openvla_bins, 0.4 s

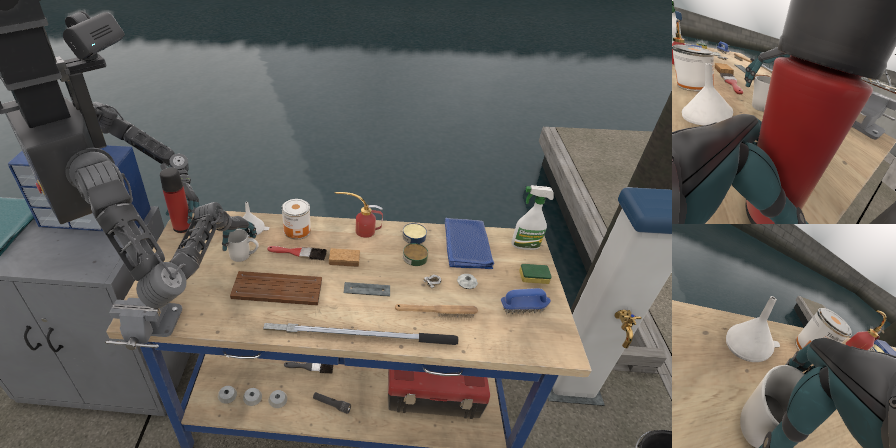R -361 59 1800, -5 74 67, 67 -47 57, 96, tips 15 -10 124, 21 103 125, 4 104 125, -12 104 122. L -611 -29 1928, -34 94 -8, -89 -29 36, 96, tips 15 10 124, 21 -103 125, 4 -104 125, -12 -104 122. Base. Camera 2163, 0 -77 -64

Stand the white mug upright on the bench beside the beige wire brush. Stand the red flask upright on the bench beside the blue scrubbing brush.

128 128 128 128 128 128 217 128 133 128 128 123 128 128 124 128 128 123 128 128 128 128 128 128 128 220 128 123 128 128 133 128 128 132 128 128 133 128 128 128 128
